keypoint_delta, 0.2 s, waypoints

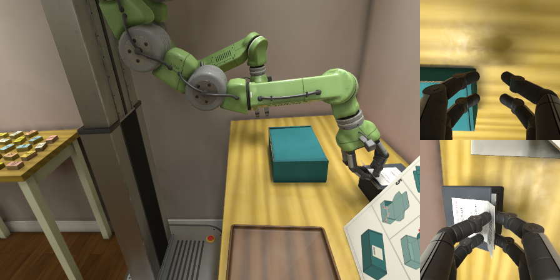R 381 423 584, 40 91 -8, -91 40 1, 0, tips 18 -5 145, 18 10 147, -18 8 146, -18 -18 146. L 170 385 994, 8 100 -1, 13 0 99, 30, tips 18 23 147, 18 -23 146, -18 -23 146, -18 23 146. Base. Camera 521, -5 44 89, 99 10 0

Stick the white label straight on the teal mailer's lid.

R505489500t500509495i500492497m500500500r500515497 L498501500503499496504499505t500499500i500500500m500499500r500500501 B500500500
